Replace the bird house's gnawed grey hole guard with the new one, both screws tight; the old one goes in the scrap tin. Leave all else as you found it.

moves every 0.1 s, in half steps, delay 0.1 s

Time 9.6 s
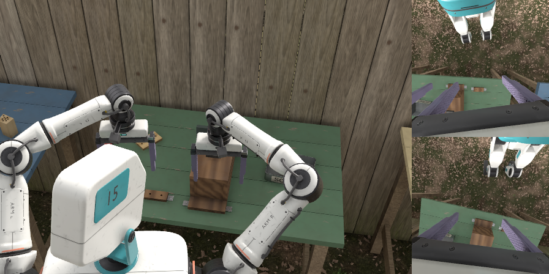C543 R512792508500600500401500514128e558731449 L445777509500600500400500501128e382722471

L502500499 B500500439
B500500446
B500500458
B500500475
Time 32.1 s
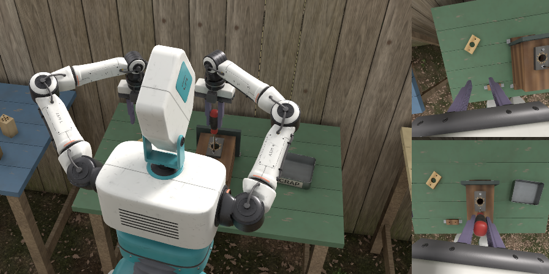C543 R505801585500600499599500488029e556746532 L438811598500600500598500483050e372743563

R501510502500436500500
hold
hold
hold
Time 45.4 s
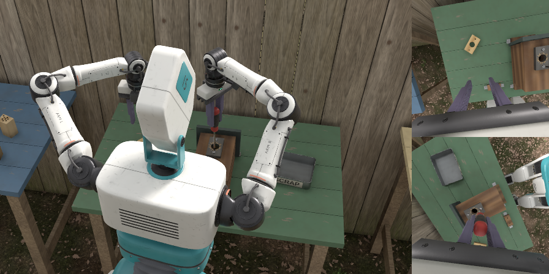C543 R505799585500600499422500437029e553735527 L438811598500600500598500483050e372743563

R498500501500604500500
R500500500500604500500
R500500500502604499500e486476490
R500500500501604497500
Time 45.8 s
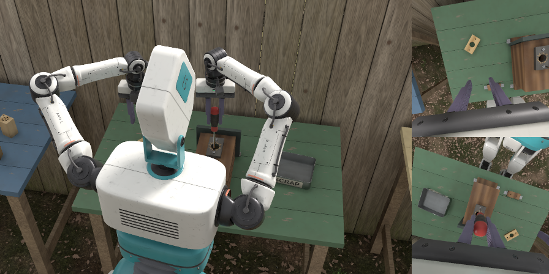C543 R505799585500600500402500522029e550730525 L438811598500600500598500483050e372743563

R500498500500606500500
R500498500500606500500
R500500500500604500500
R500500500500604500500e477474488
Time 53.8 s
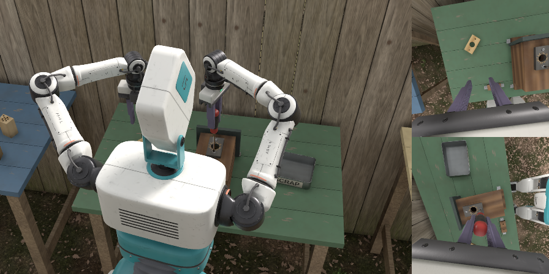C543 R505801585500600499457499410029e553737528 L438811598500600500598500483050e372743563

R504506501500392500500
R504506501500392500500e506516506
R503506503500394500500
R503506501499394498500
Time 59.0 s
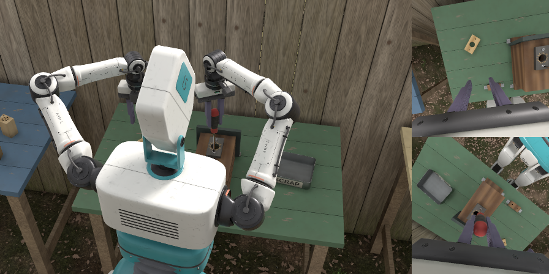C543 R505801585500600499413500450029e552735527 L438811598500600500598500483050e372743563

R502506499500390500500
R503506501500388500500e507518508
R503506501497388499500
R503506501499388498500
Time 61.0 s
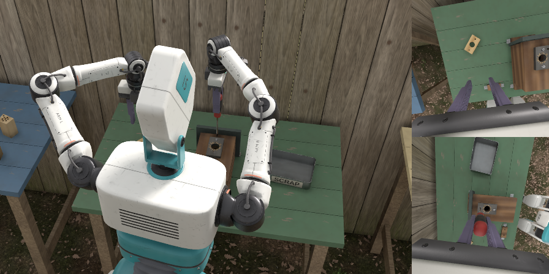C543 R508797602500600500468500405029e540744536 L438811598500600500598500483050e372743563

R498500501500602500500
R500500500500602500500
R500498500503602501500
R500498500502602499500
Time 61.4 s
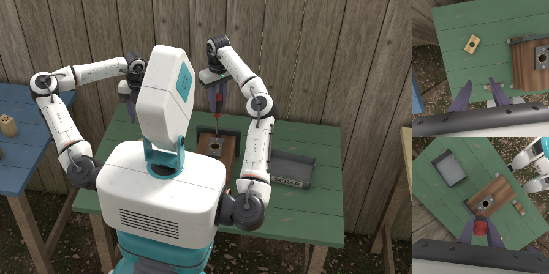C543 R508797603500600500407500464029e539741535 L438811598500600500598500483050e372743563

R502500499500602500500
R500500500500602500500
R500500500500600500500
R498500501500600500500
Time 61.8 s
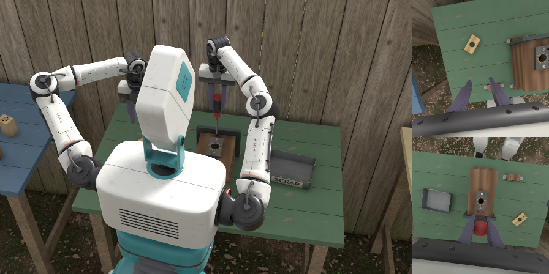C543 R508797602500600500405500531029e539740535 L438811598500600500598500483050e372743563

R500500500500602500500e491486492
R500500500500602500500
R500498500500602500500
R500500500500602500500
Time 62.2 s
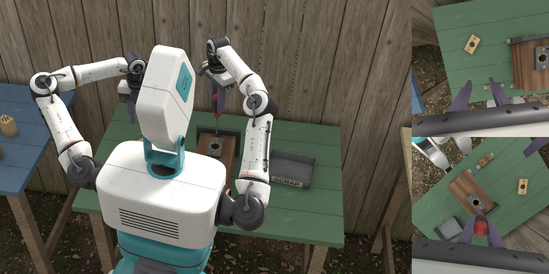C543 R508797603500600500463500593029e536737534 L438811598500600500598500483050e372743563

R500500500502602499500
R499498498500602500500
R499498498500594500500
R500500500500558500500
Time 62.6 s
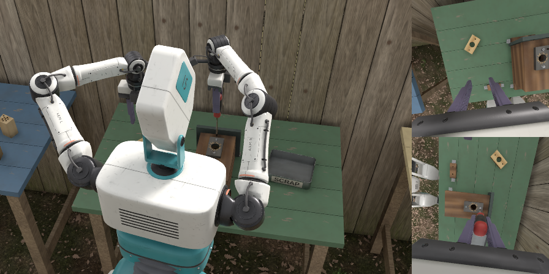C543 R508797602500600500537500593029e535736533 L438811598500600500598500483050e372743563

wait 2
R500500500500500500500
hold
R500502500
R499508498
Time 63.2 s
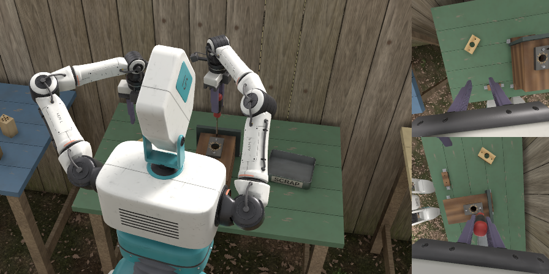C543 R508797603500600500545500589029e535736533 L438811598500600500598500483050e372743563

R499518498
R500522500
R500522500501494502500
R500514500500456500500
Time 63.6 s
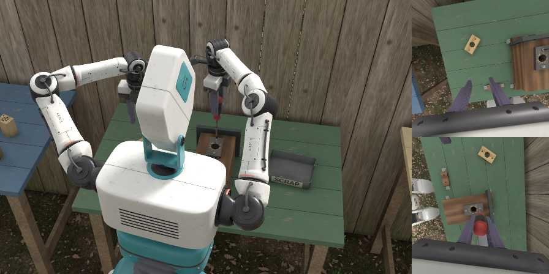C543 R508801602500600500544500590029e537736533 L438811598500600500598500483050e372743563

R500510500500416500500
R500510500498398501500
R500508500498394501500
R500508500500392500500
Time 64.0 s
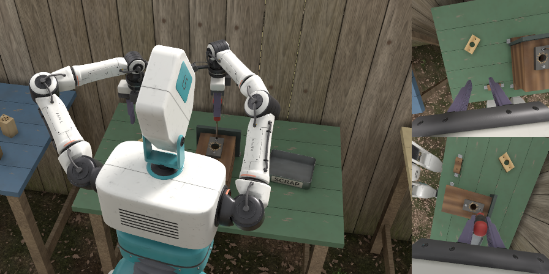C543 R508802602500600500485500599029e539739534 L438811598500600500598500483050e372743563

R500508500498392501500
R500508500497392499500e501508502
R500508500499394498500
R500508500500394500500
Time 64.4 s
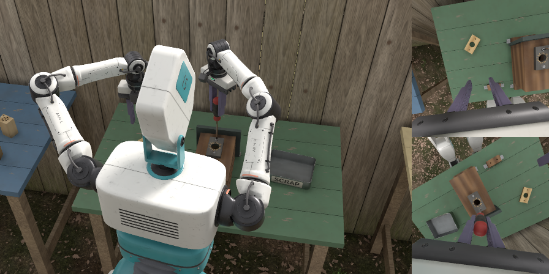C543 R508802602500600500418500557029e539740534 L438811598500600500598500483050e372743563

R500508500498392501500
R500508500497392499500
R500508500497394499500
R500508500498394501500
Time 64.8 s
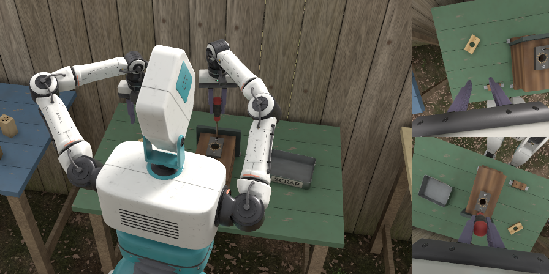C543 R508802602501600500402501480029e540743535 L438811598500600500598500483050e372743563

R502508499498394501500
R500508500498394501500
R500508500497392499500
R500508500497392499500
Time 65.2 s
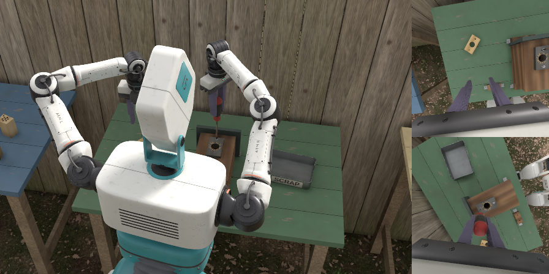C543 R508801602501600500446501416029e541745536 L438811598500600500598500483050e372743563

R502508499498394501500
R502508499498394501500
R500508500498394501500e503504501
R500508500497392499500
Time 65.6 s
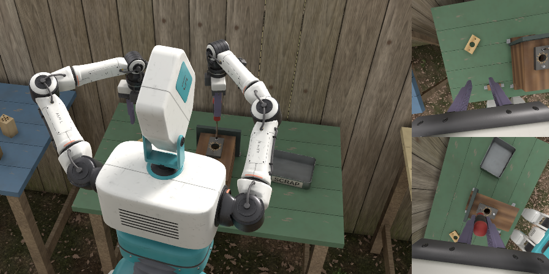C543 R508801602500600501524500403029e542746536 L438811598500600500598500483050e372743563

R500508500499392498500
R500508500499394498500
R501508502498394501500
R501508502497394499500
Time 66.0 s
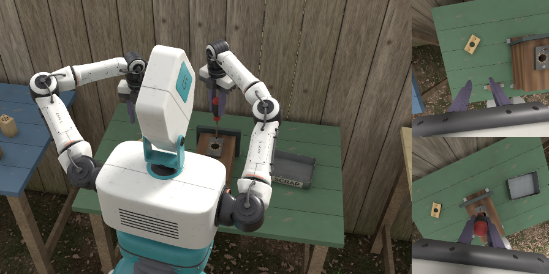C543 R508801602501600501581500442029e543747536 L438811598500600500598500483050e372743563

R500508500499400498500
R500508500500438500500
R501508502498478501500
hold
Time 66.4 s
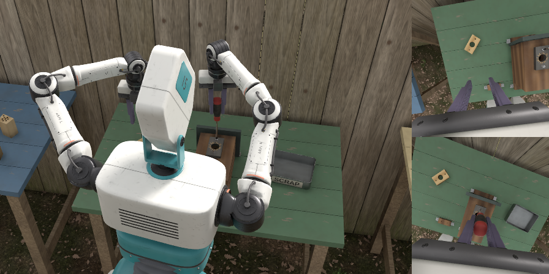C543 R508801602500600501600500504029e543748537 L438811598500600500598500483050e372743563

hold
R500496500
R500486500500506500500
R500484500500544500500
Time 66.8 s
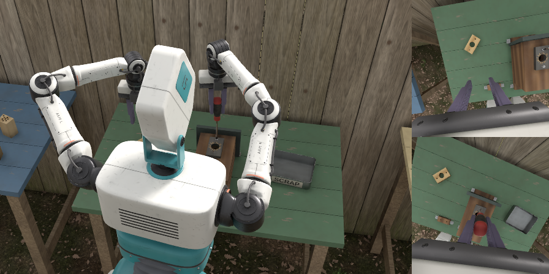C543 R508801602500600500600500505029e542748537 L438811598500600500598500483050e372743563

R499492498500584500500
R499498498502600499500
R500500500502604499500
R500500500501604502500
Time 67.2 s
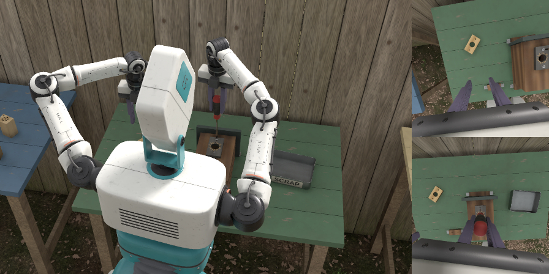C543 R508799602501600500589499455029e541747537 L438811598500600500598500483050e372743563

R500500500501604502500e495488497
R500498500500604500500
R500498500500604500500
R500500500503604501500
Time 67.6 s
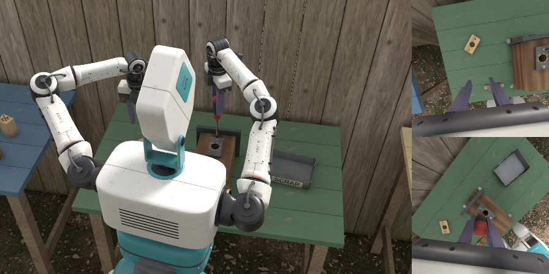C543 R508799602501600500530500404029e540745536 L438811598500600500598500483050e372743563

R500500500502604499500
R500500500500604500500
R498500501501604502500
R500500500503606501500
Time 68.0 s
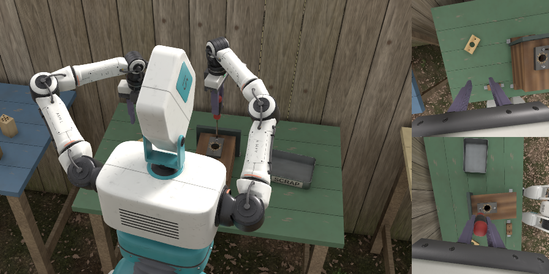C543 R508799602501600500444500417029e540743536 L438811598500600500598500483050e372743563

R502498499500606500500
R500498500500604500500
R498500501500604500500e494486494
R500500500500604500500
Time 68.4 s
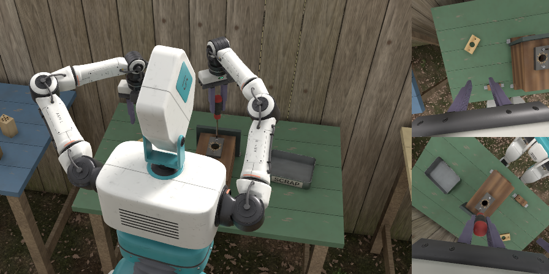C543 R508799602500600500401500483029e539741535 L438811598500600500598500483050e372743563

R500500500502604499500
R500500500502604499500
R500498500500604500500
R500500500500604500500
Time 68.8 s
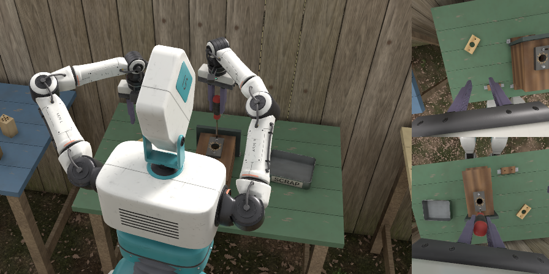C543 R508799602500600500419500559029e538739534 L438811598500600500598500483050e372743563

R500500500500604500500
R502500499500604500500
R500500500503598501500
R500510500502560499500
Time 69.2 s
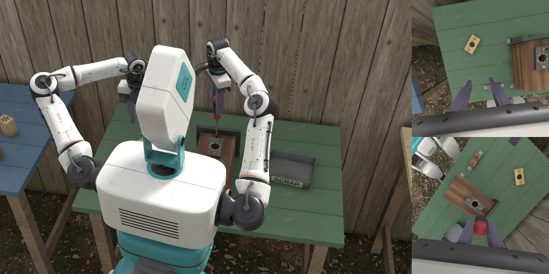C543 R508799602500600500476500597029e537738534 L438811598500600500598500483050e372743563

R499518498500514500500
R500514500498460501500
R500506500498416501500
R500506500500396500500
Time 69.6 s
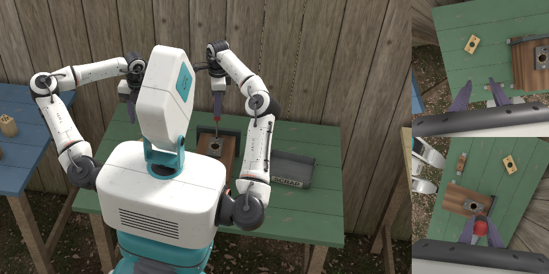C543 R508801602500600500481500598029e538739534 L438811598500600500598500483050e372743563

R500506500500394500500e505506503
R500506500498394501500
R500506500497394499500
R500506500500392500500
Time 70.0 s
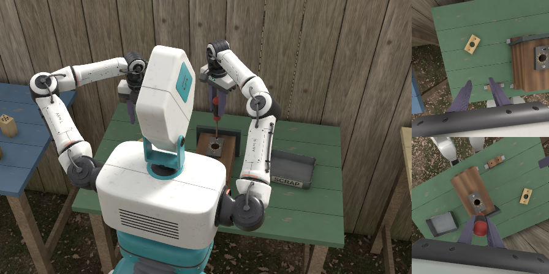C543 R508801602500600500416500555029e539741535 L438811598500600500598500483050e372743563

R500506500500392500500
R500506500498394501500
R500506500497394499500
R500506500497394499500
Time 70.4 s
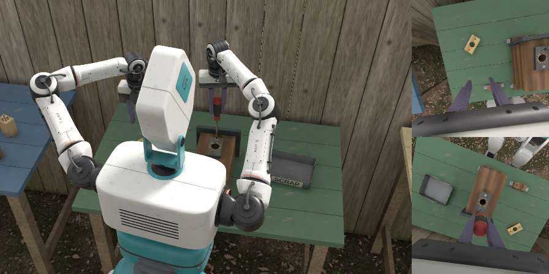C543 R508801602500600500402500478029e540743535 L438811598500600500598500483050e372743563

R500506500498394501500
R502506499498392501500
R500506500498392501500
R500506500498394501500
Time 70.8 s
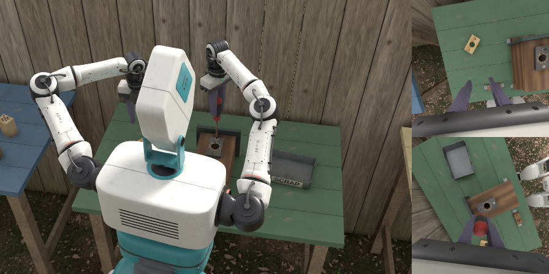C543 R508801602501600500440501420029e541745536 L438811598500600500598500483050e372743563

R500506500498394501500e503504501
R500506500498394501500
R500506500500394500500
R500506500500392500500
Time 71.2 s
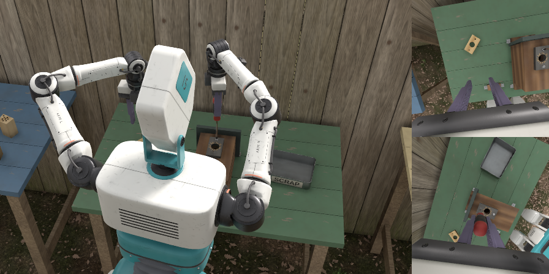C543 R508801602501600500525500403029e542746536 L438811598500600500598500483050e372743563

R500506500497392499500
R500506500497394499500
R500506500499394498500
R500506500498394501500
